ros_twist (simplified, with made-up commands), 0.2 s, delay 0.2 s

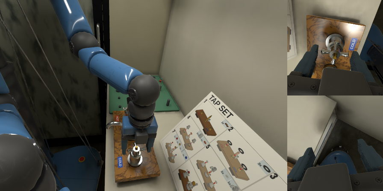R 344 -463 132, 18 -16 -97, -68 -73 0, 94. L 462 -219 111, 0 0 -100, -99 -15 0, 70. Base. Camera 433 -507 511, 8 83 -56, 99 -2 11

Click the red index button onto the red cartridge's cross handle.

right_twist: {linear: {x: 0.000, y: 0.000, z: 0.000}, angular: {x: 0.00, y: 0.00, z: 0.00}}
right_gripper: {position: 0.094}
left_twist: {linear: {x: 0.008, y: 0.139, z: 0.118}, angular: {x: -0.08, y: -0.03, z: 0.29}}
left_gripper: {position: 0.070}
cmd_vel: {linear: {x: 0.000, y: 0.000}, angular: {z: 0.00}}
